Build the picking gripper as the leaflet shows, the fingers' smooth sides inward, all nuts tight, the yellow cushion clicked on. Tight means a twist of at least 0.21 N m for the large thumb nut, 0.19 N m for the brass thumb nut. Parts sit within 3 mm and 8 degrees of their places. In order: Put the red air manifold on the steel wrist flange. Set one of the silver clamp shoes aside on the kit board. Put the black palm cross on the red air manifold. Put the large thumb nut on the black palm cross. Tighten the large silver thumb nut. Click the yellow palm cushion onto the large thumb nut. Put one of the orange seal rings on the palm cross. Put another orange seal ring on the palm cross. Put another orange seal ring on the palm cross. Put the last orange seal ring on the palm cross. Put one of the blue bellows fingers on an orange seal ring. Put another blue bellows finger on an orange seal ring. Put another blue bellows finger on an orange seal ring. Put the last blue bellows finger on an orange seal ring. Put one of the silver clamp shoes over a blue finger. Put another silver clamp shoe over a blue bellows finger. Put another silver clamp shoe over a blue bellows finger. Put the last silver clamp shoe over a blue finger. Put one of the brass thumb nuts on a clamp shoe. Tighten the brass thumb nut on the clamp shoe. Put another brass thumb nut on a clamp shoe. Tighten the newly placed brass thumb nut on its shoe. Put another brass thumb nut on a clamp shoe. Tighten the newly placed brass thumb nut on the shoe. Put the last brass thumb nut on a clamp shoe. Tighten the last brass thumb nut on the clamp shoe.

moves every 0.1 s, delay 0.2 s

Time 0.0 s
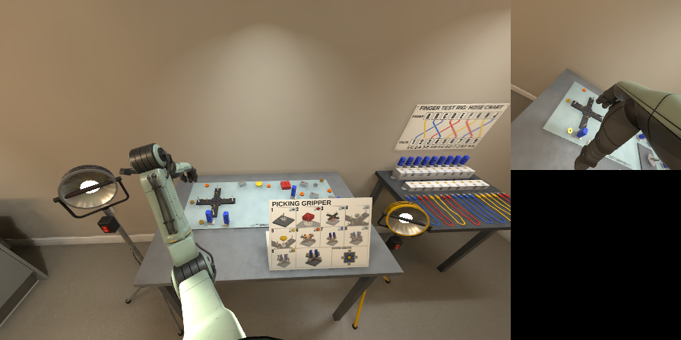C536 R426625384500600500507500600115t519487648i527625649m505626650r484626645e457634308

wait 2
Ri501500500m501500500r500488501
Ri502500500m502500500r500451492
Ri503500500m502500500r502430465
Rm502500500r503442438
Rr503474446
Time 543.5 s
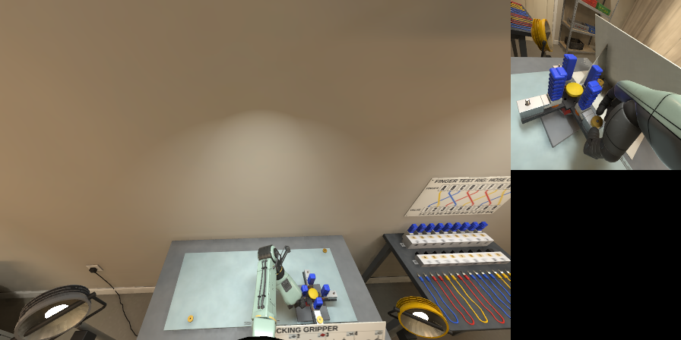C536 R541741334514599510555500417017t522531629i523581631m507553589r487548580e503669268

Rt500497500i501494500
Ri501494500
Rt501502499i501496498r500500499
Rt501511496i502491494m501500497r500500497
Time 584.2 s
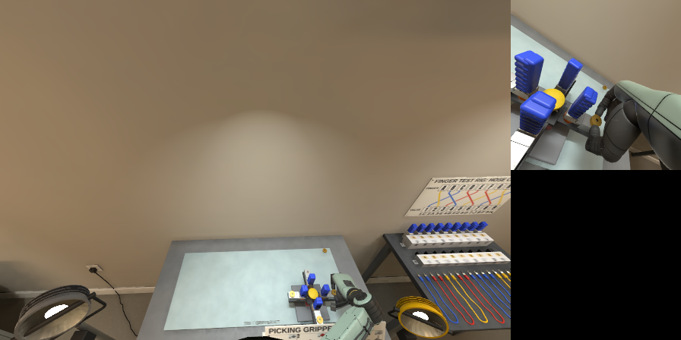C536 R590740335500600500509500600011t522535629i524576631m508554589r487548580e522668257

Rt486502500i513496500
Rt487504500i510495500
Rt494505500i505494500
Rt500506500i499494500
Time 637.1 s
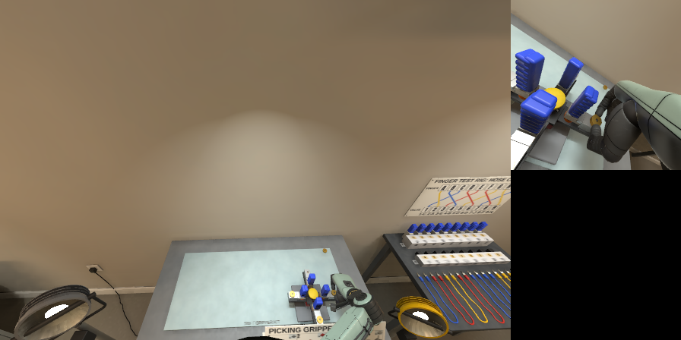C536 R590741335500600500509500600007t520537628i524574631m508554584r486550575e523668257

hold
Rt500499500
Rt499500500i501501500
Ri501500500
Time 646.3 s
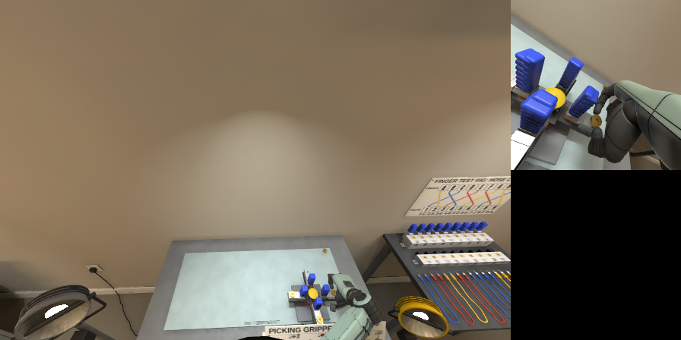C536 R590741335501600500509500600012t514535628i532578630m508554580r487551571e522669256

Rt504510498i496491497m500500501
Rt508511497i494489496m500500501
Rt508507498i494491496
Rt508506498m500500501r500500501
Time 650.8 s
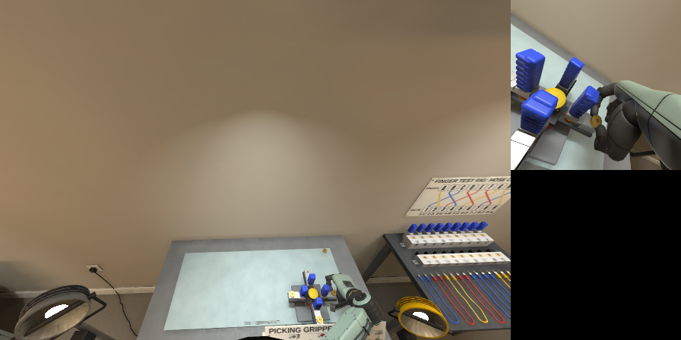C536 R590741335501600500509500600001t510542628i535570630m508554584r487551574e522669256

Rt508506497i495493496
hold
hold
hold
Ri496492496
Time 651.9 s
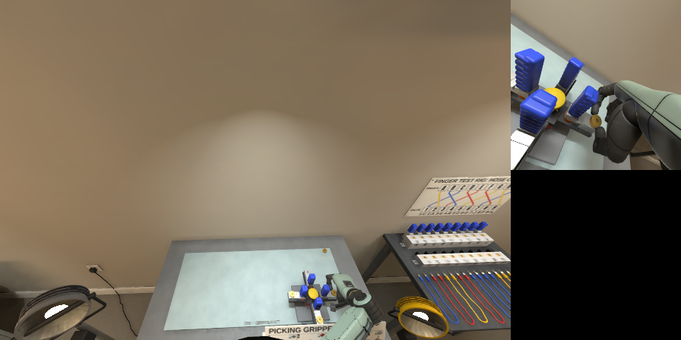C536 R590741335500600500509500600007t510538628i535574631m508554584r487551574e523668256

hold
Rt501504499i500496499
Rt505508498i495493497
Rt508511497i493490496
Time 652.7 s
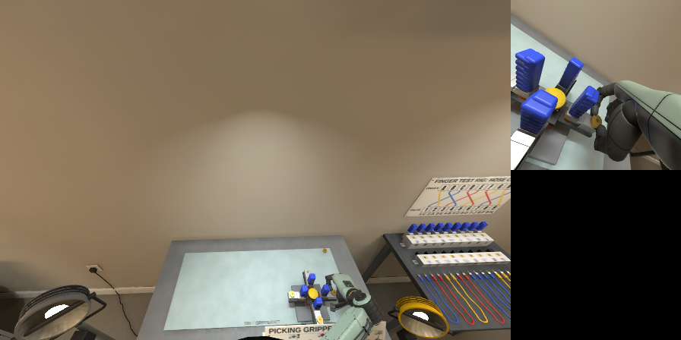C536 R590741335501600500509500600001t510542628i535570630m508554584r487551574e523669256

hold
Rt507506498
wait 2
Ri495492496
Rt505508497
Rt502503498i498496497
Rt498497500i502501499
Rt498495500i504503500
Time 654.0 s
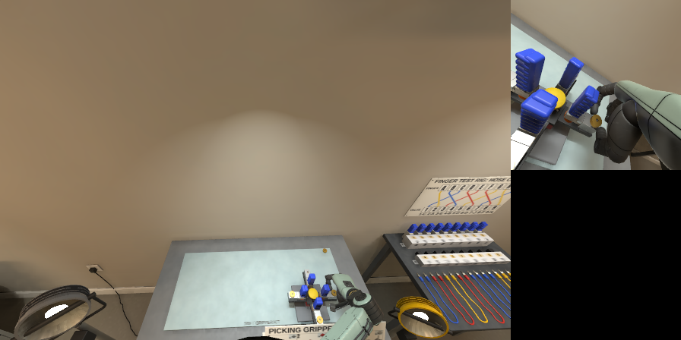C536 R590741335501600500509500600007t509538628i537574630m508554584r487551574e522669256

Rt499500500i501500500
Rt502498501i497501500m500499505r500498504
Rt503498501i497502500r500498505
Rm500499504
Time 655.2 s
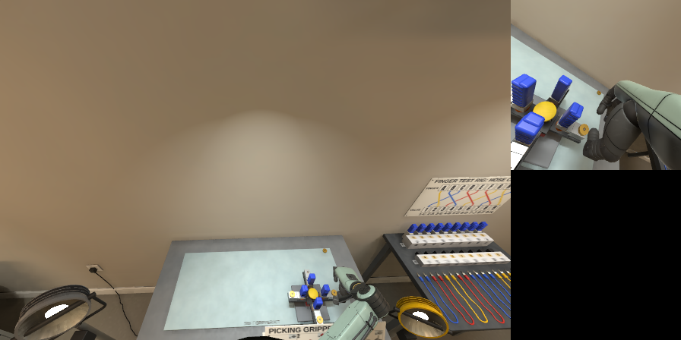C536 R591726338501600501510499600021t522528628i523584630m508553589r487548580e522669257

R509475542499503498500
R510482546500503498500
R510488547500503497500
R511492548500503496500
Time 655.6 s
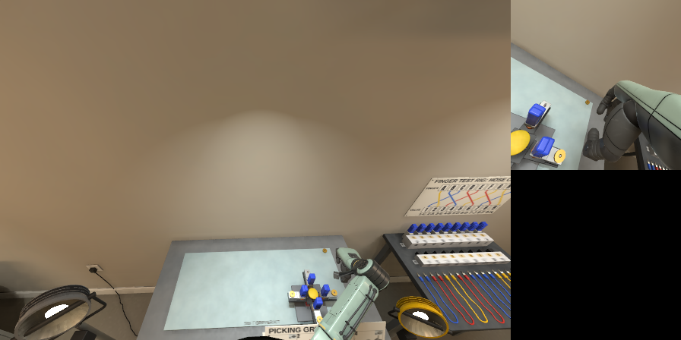C536 R594711352503600499514500599021t522528628i523584630m508553589r487548580e529665266

R511495549500503496500
R510498549500503497500
R510502547501503497500
R510504544501503496500
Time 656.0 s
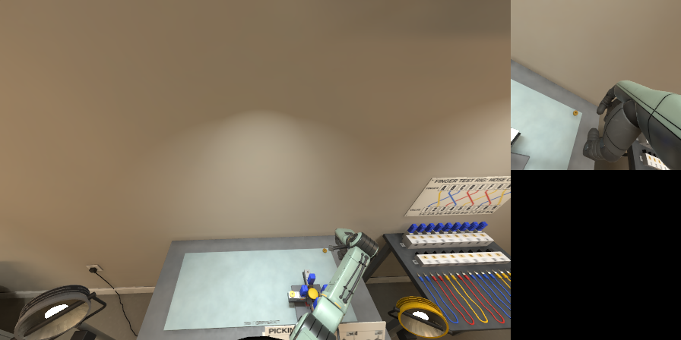C536 R599707373508600498518501598021t522528628i523584630m508553589r487548580e536657280

R508506539501503496500
R507509532501503497500
R506512524
R504514515501501498500
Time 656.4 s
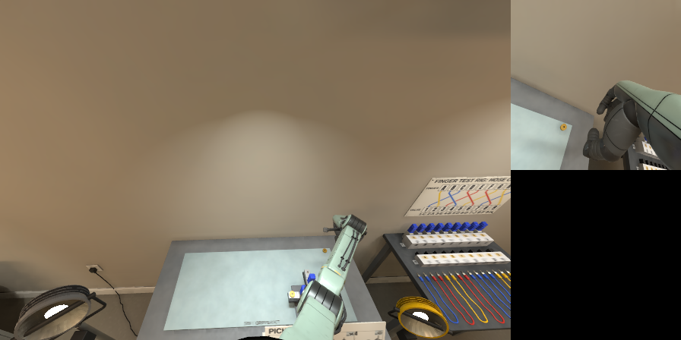C536 R603709392511599497523501597021t522528628i523584630m508553589r487548580e542645296

R502513508
R500509502
hold
R500501499
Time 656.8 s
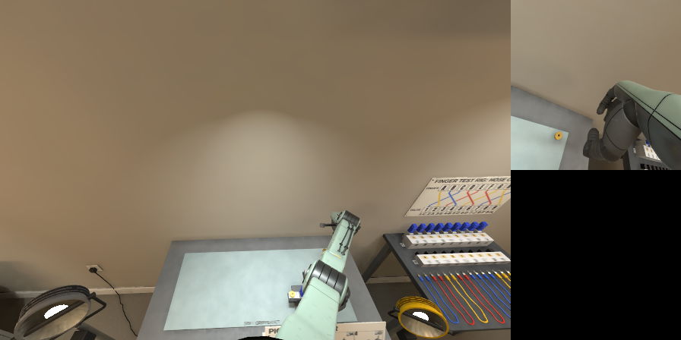C536 R605714400513599496525500597021t522528628i523584630m508553589r487548580e546636304

hold
hold
hold
R500504500e500503500
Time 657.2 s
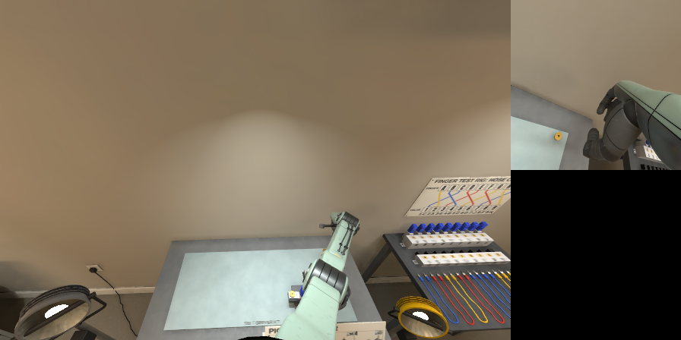C536 R605715400514599497525499597021t522528628i523584630m508553589r487548580e546636304

R500509500e500509500
R500515499e500516500
R500520500e500519500
R500525500e501518502
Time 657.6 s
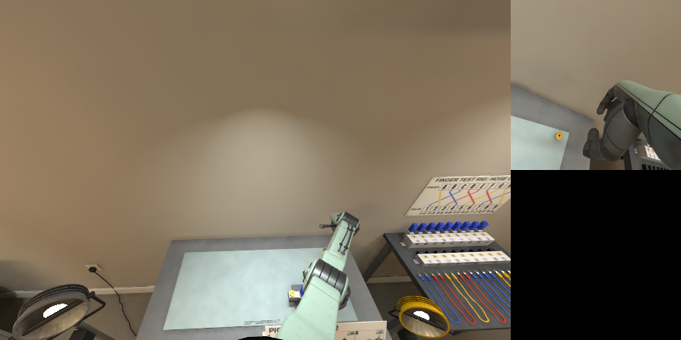C536 R605715400514599497525499597021t522528628i523584630m508553589r487548580e546635304

R500524500e501517502
R500521500e500518501
R499520500e500520500
R499518500e499521500
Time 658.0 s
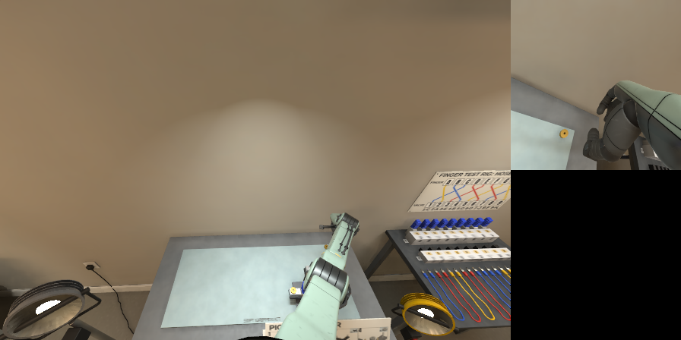C536 R605717400514599497525500597021t522528628i523584630m508553589r487548580e546634304

R500519500e500520500
R500521500e500519501
R500520500e500520500
R500519500e500521500
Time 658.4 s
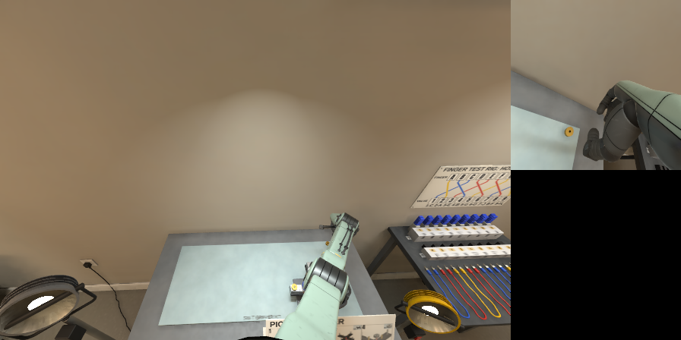C536 R605717400514599497525499597021t522528628i523584630m508553589r487548580e546634305

R500519500e500521500
R500520500e500521500
R500520500e500521500
R500520500e500521500
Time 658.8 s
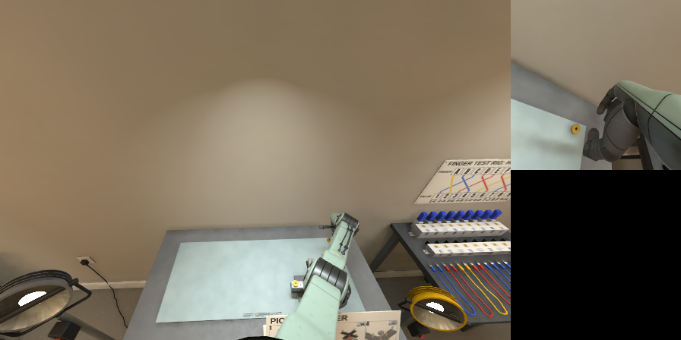C536 R605717400514599497525499597021t522528628i523584630m508553589r487548580e546634305

R500520500e500521500
R500520500e500521500
R500519500e499522499
R500514500e498524498
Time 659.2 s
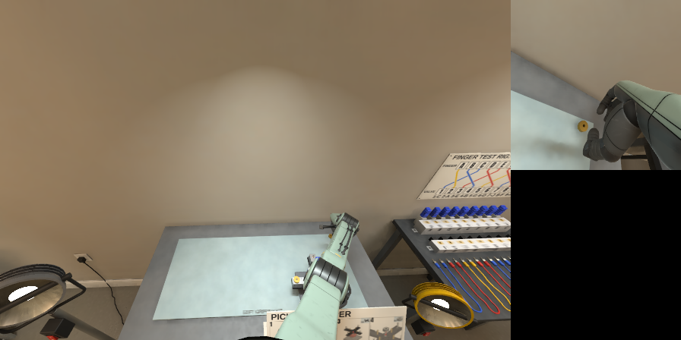C536 R605716400514599497525499597021t522528628i523584630m508553589r487548580e546634305

R499508499e498517498
Re499505500
hold
hold
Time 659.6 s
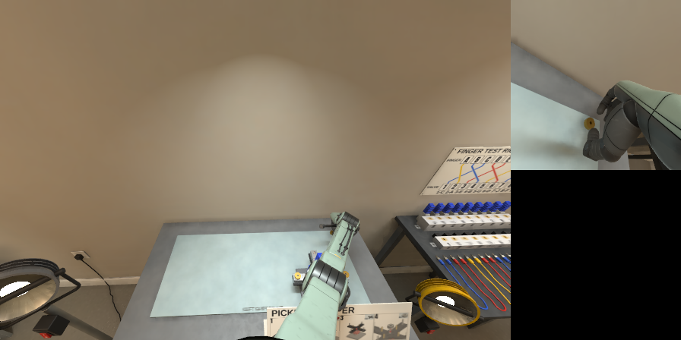C536 R605715400513599497525500597021t522528628i523584630m508553589r487548580e545636303

hold
R501507501
R501513501
R501514500
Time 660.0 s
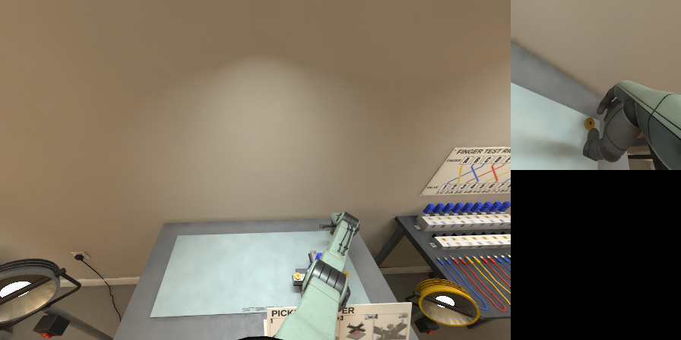C536 R605715400514599497525499597021t522528628i523584630m508553589r487548580e546636304

R501512500
hold
R500502500
hold
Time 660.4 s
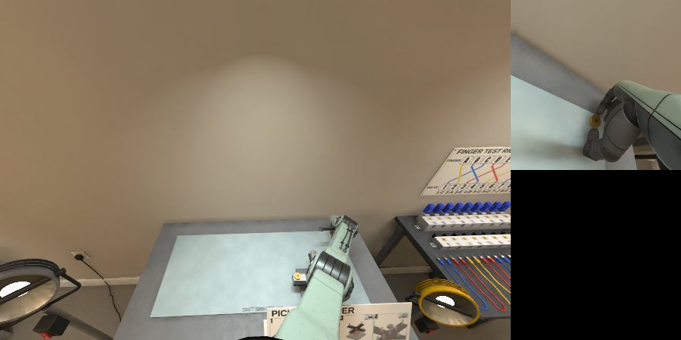C536 R606721400513599497525500597021t522528628i523584630m508553589r487548580e548631307

hold
Rt500501500i500498500
Rt500505500i500495500
hold
Ri500498500
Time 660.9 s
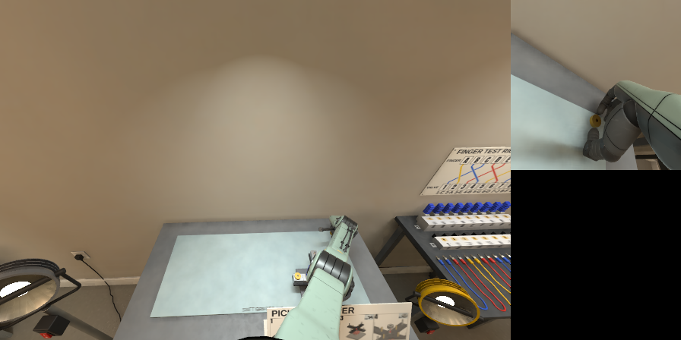C536 R606721400514599497525499597020t522529628i523584630m508553589r487548580e548631307

Rt500502500i500502500
hold
Rt500502500
Rt500503500
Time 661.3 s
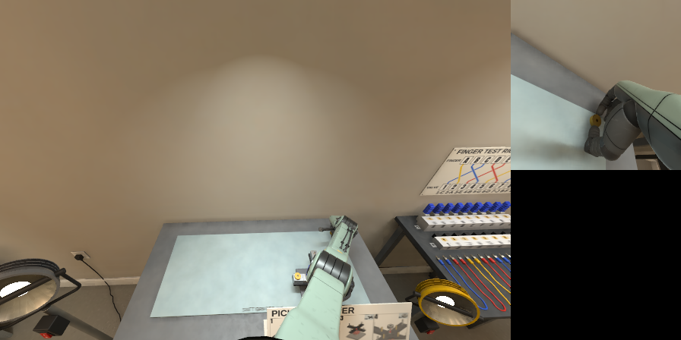C536 R606721400514599497525499597014t522534629i523581630m508553589r487548580e548631307

Rt500503500
Rt500503500
hold
hold
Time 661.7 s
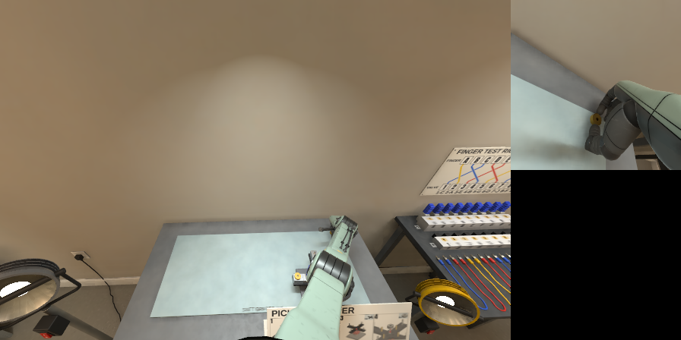C536 R606721400514599497525499597011t522537629i523582630m508553589r487548580e548631307

hold
Rt500501500
hold
hold
Rt500501500
hold
hold
Rt500501500
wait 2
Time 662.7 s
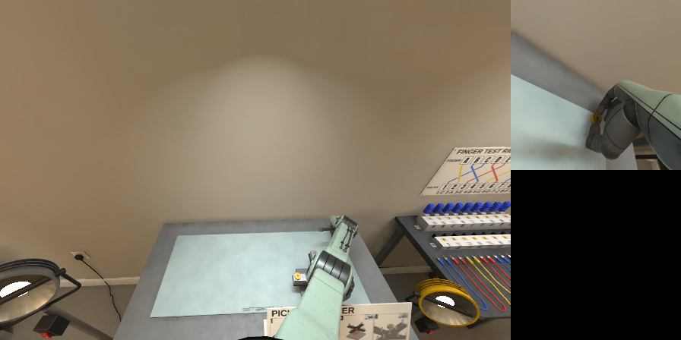C536 R606721400514599497525499597009t522539629i523582630m508553589r487548580e548631307

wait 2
Rt500497500i500499500
Rt500499499i500497499m500500499r500500499
Rt500502498i500495498m500500496r500500496
Rt501504498i501495498
Rm500500496r500500496
Rt500503499m500500496r500500497
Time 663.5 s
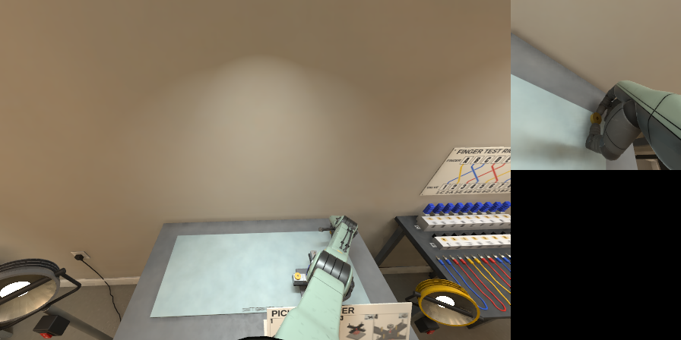C536 R606721400514599497525499597008t522539628i523579629m508553586r487548577e548631307

Rm500500496r500500497
Ri500497500m500500496r500501497
Rt500503499m500500496r500501497
Ri500496499r500501497
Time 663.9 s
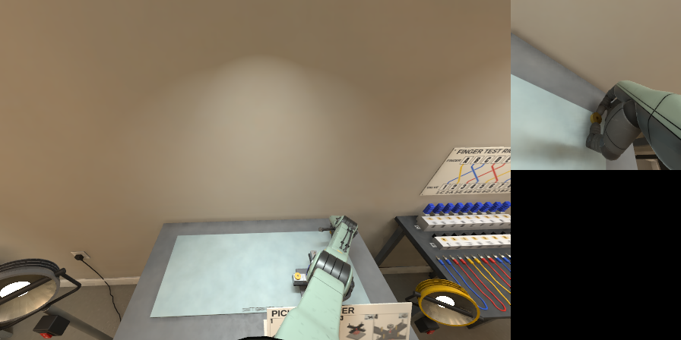C536 R606721400514599497525499597007t522540628i524578629m508553581r487548573e548631307

Rm500500497r500501497
R500499500m500501497
R500496500r500501498e500498500
R500490500t501504499r500502499e500490500
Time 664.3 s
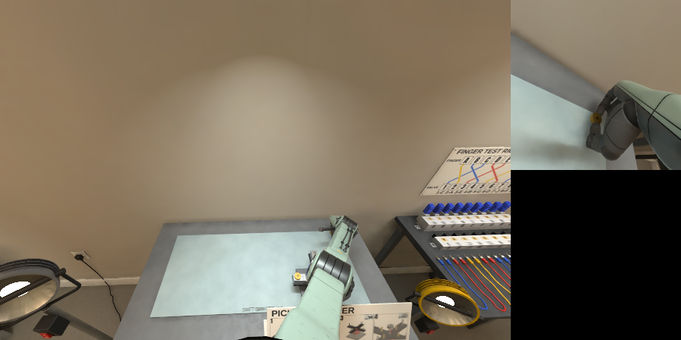C536 R606721400514599497525499597006t522540628i523578630m508553577r487550569e548631307

R500482500e500483500
R500476499e498483498
R499473499e497485496
R500475500e498482498
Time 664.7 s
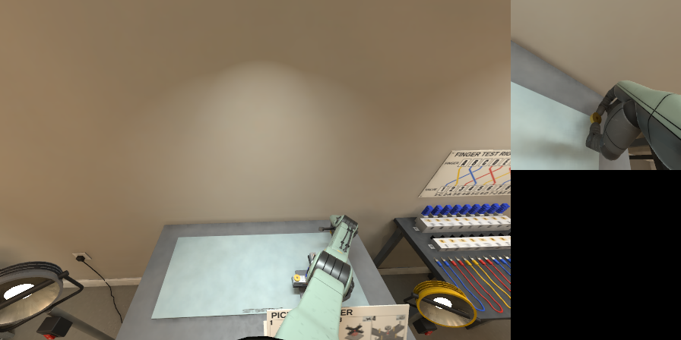C536 R606720400514599497525499597007t523540628i523578630m508554576r487552568e548632307

R500479500e500479500
R500480500t500504498i501495498e500480500
R500480500e500480500
R499480499e500480500
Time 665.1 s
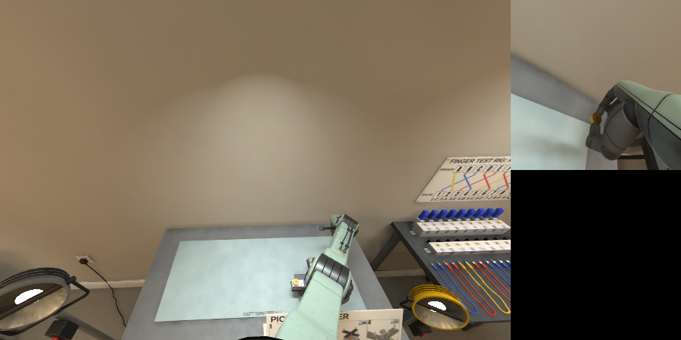C536 R606719400514599497525499597007t523540628i523578630m508554576r487552568e548634306

R499479499e500478501
R500479500e501476501
R500482500e502474503
R500488500e503476504
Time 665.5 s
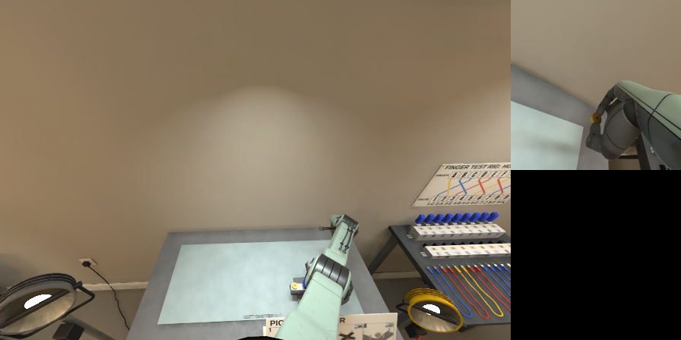C536 R606719400514599497525499597007t523540628i524578630m508554576r487552568e547634306

hold
hold
R500499500
R498492498500498500500
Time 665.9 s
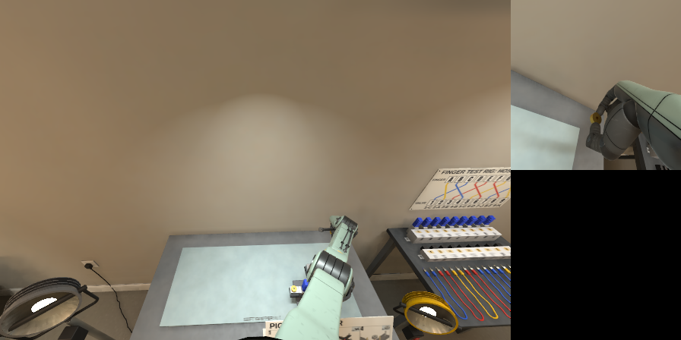C536 R606721400513599497525499597007t523540628i524578630m508554576r487552568e548631307

R495486495500495500500
R491486491500490500500
R487488487500486500500
R485492484500484500500
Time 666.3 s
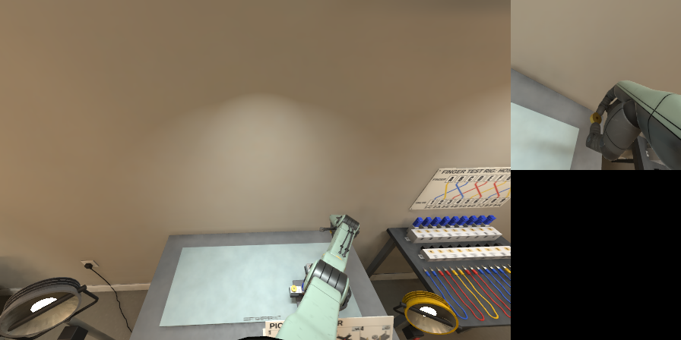C536 R604717399514599498519499598007t523540628i524578630m508554576r487552568e546636303

R484494483499482501500
R483496483499481501500
R483497483500481501500
R483499483500481501500
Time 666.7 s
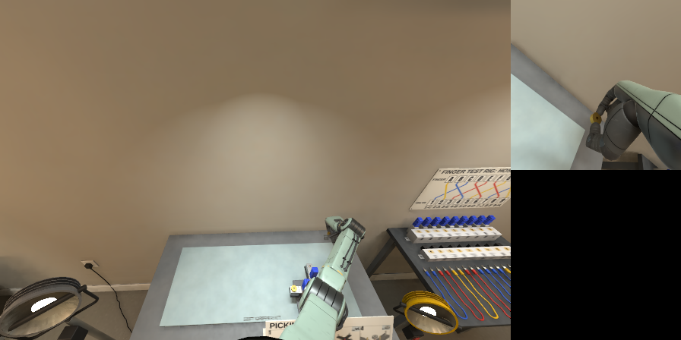C536 R598713392515599501494500600007t523540628i524578630m508554576r487552568e543645295

R484499483499481501500
R484499483499481501500
R483499483500481501500
R483500483500481501500
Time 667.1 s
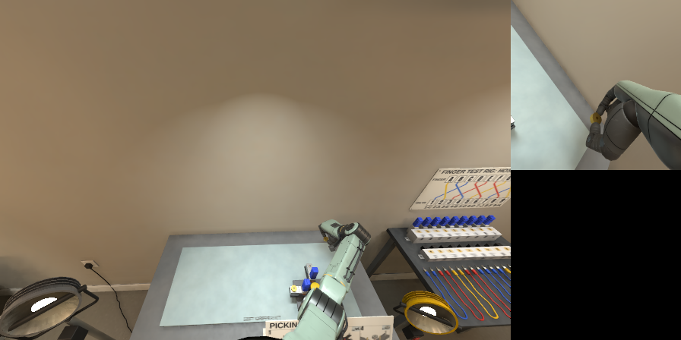C536 R590713385514599505466500594007t523540628i524578630m508554576r487552568e542649290

R484500483499482501500
R484501482499482501500
R483501483499481501500
R483501483499481501500
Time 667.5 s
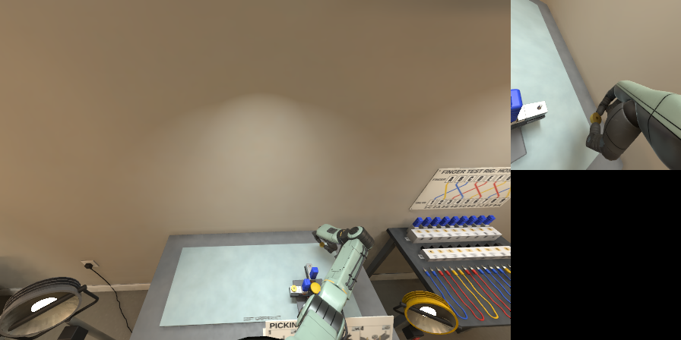C536 R583713377512599509441500581007t523540628i524578630m508554576r487552568e541652287

R484501483500481501500
R484502483499481501500
R483503483499481501500
R483503484499481500500
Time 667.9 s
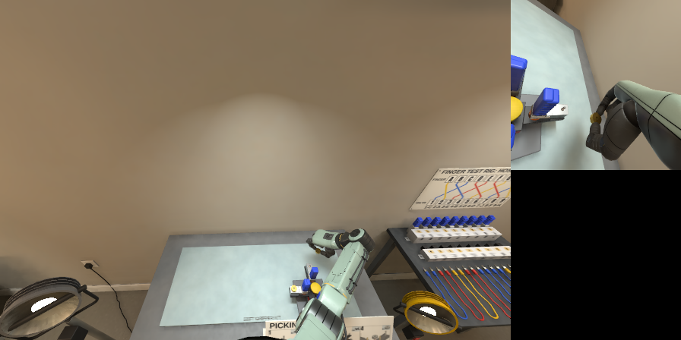C536 R575713370509599512421500561007t523540628i524578630m508554576r487552568e540653285

R483505484499481500500
R485507485499483501500
R487510487499486501500
R492514492500491501500
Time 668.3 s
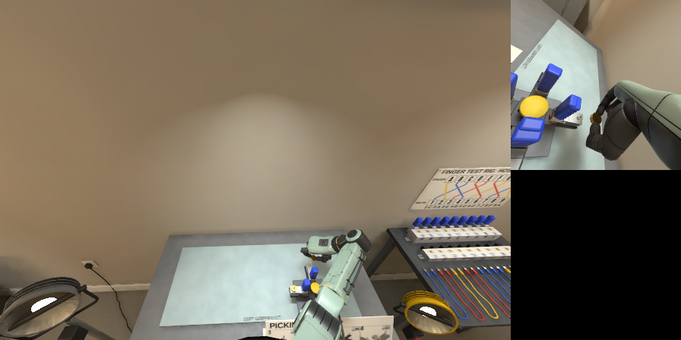C536 R568715363506599514407500536007t523540628i524578630m508554576r487552568e539654284

R496516496500496500500
R499510499
hold
hold
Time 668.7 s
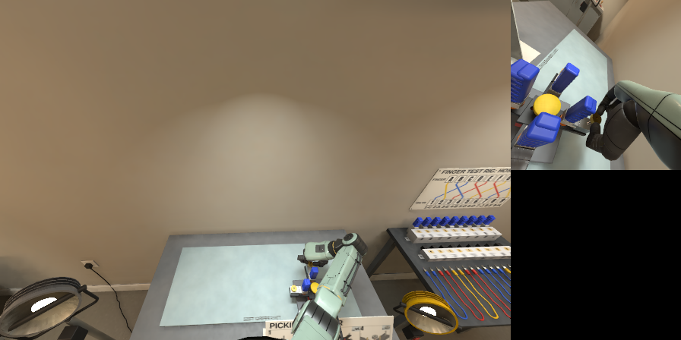C536 R565721360504599514403500525007t523540628i524578630m508554576r487552568e538654284

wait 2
R501500500500499501500
R502500501499500503500
R503500501499500504500
R502502501
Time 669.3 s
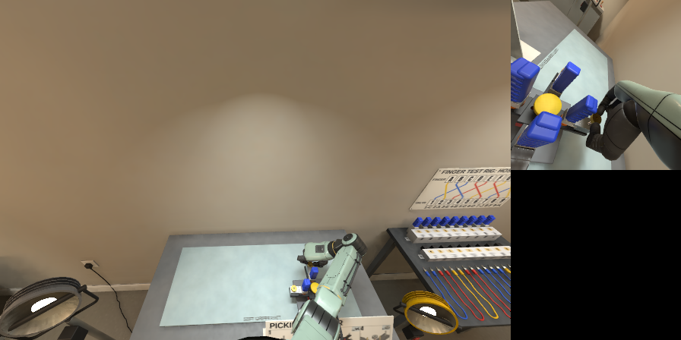C536 R565721360503599514403499525007t523540628i524578630m508554576r487552568e538654285

R500505500
R499505500
R499505500
R500505500
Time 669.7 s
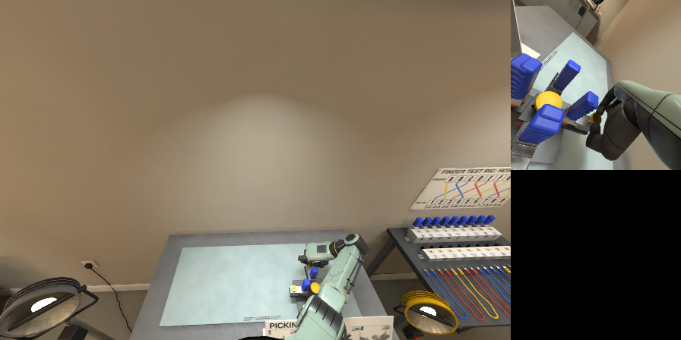C536 R565722360499599513403496525007t523540628i524578630m508554576r487552568e540652287

R500504500
hold
hold
hold
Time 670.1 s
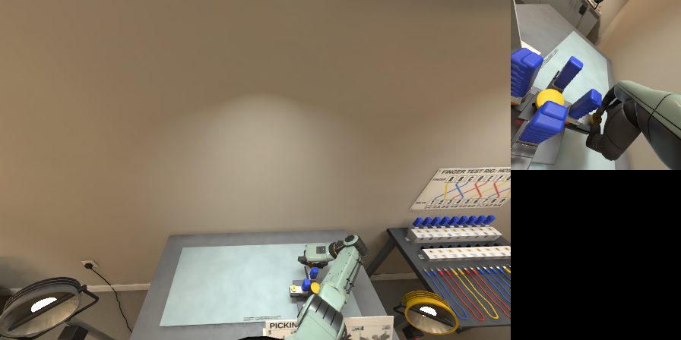C536 R565724360499599513403496525007t522540628i524578630m508554576r487552568e541651287

Rt501503499i501496498
Rt500501500i500499500
Rt500499500i500501500
hold
Rt500499500i500501500
Rt500499500
Rt500496502i499503500
Rt500497500
